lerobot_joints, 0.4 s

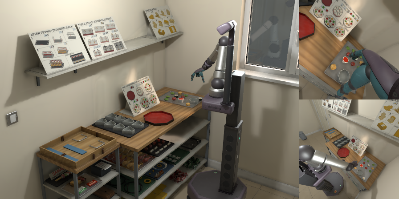R joints 89 19 32 116 40 35 -91, 347 -301 287, 0 0 -100, 100 0 0, 96, tips 15 -12 123, 24 105 124, 6 106 125, -10 40 67, -22 39 60. Torso joints 829. Base. Camera -762 2805 1406, 43 -82 -37, -89 -46 0
{"j1.pos": 88.7, "j2.pos": 19.0, "j3.pos": 31.7, "j4.pos": 115.6, "j5.pos": 39.9, "j6.pos": 35.0, "j7.pos": -90.7, "grip.pos": 100, "thumb_x.pos": 15.0, "thumb_y.pos": -12.3, "thumb_z.pos": 123.0, "index_x.pos": 23.7, "index_y.pos": 105.4, "index_z.pos": 124.4, "middle_x.pos": 6.0, "middle_y.pos": 106.3, "middle_z.pos": 125.3, "ring_x.pos": -10.2, "ring_y.pos": 39.8, "ring_z.pos": 66.5, "little_x.pos": -21.6, "little_y.pos": 38.9, "little_z.pos": 60.2, "t1.pos": 828.7, "forward.pos": 0.0, "left.pos": 0.0, "turn_left.pos": 0.0}

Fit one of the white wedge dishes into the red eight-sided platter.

{"j1.pos": 88.7, "j2.pos": 19.1, "j3.pos": 31.7, "j4.pos": 115.5, "j5.pos": 39.9, "j6.pos": 35.0, "j7.pos": -90.7, "grip.pos": 100, "thumb_x.pos": 14.9, "thumb_y.pos": -12.0, "thumb_z.pos": 123.1, "index_x.pos": 23.7, "index_y.pos": 105.4, "index_z.pos": 124.3, "middle_x.pos": 5.4, "middle_y.pos": 106.3, "middle_z.pos": 125.3, "ring_x.pos": -10.4, "ring_y.pos": 40.0, "ring_z.pos": 67.0, "little_x.pos": -21.4, "little_y.pos": 38.8, "little_z.pos": 60.4, "t1.pos": 828.6, "forward.pos": 24.4, "left.pos": 101.0, "turn_left.pos": -1.8}
